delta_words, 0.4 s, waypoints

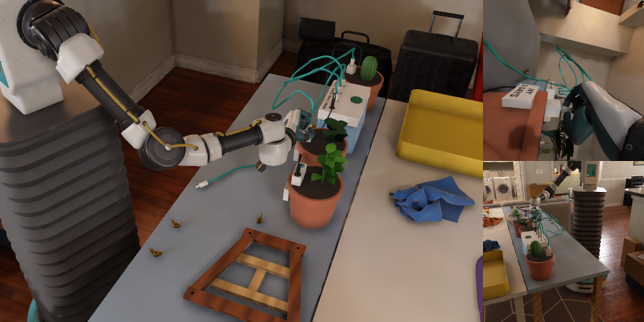R 229 880 1234, 85 36 39, -29 -30 91, 0, tips 10 39 103, 18 59 107, 7 45 63, -10 43 56, -22 41 51. Base. Camera 1844, 1 63 77, 100 -2 0

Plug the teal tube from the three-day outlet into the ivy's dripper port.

R left 1 down 17 near 2 tipaway 0t512524482i507470478m500499500r500500500l501499501 B500500500
